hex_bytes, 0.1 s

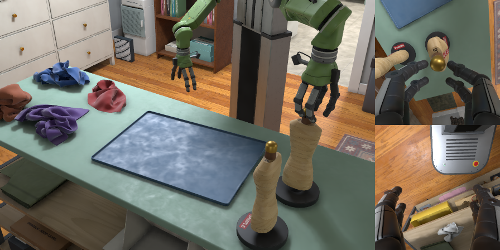R -28 903 1863, 0 100 0, 50 0 -86, 126, tips 18 -74 147, 18 74 147, -18 74 147, -18 -74 147. L 326 561 973, 0 100 0, 81 0 59, 34, tips 18 25 147, 18 -25 147, -18 -25 147, -18 25 147. Base. Camera 1627, -1 52 85, 100 1 0

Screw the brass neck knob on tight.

80080080080080080000080080080080080080080080080080080080080182F7FD801802543BAF800800800800800800800800800800800800800800800
